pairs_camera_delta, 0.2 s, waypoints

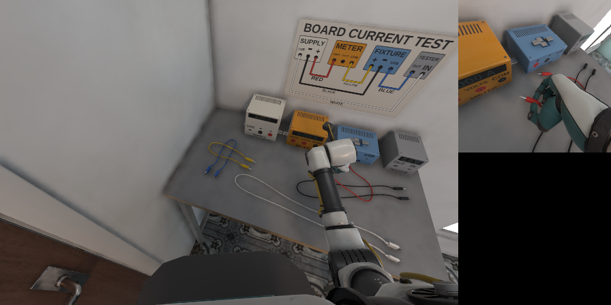R 379 48 787, -25 37 90, 95 -9 30, 0, tips 18 35 106, 19 57 107, 6 44 64, -10 41 57, -22 40 52. Base. Head -3 52. Camera 681, 0 -62 -78

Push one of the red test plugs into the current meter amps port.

position x=-51 y=-14 z=+5 rotation rx=-1.7 ry=+4.1 rz=+15.2 grip=+1 thumb thumb_x=+1 thumb_y=+7 thumb_z=-4 index index_x=+1 index_y=-7 index_z=-4 middle middle_x=+0 middle_y=+1 middle_z=-1 ring ring_x=+0 ring_y=+0 ring_z=+0 little little_x=+0 little_y=+0 little_z=+0 | base forward=+0 left=+0 turn_left=+0.0
